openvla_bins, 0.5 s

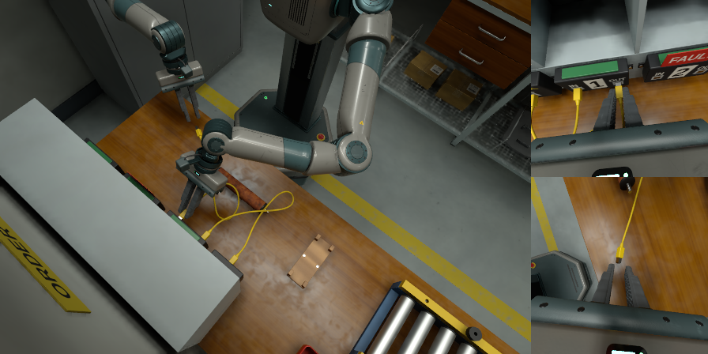R -238 -200 1071, 8 67 74, -91 35 -22, 22. L -223 95 924, -42 73 53, -77 -60 21, 14. Base. Camera 965, 6 -40 -91

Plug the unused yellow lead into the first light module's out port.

128 128 128 128 128 128 44 122 135 125 129 128 128 0 128 128 128
